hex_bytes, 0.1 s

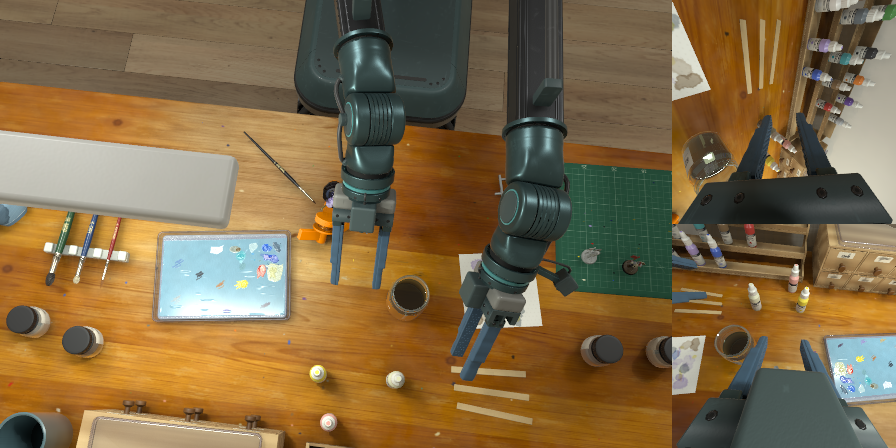R 27 853 171, -8 72 -69, -99 0 11, 48. L 174 848 56, -25 70 -67, 12 -67 -74, 35. Camera 955, 0 96 28, 100 0 0

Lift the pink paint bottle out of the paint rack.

8827FA87883A7FD7C26667FD83B8047CD7FE9048FE
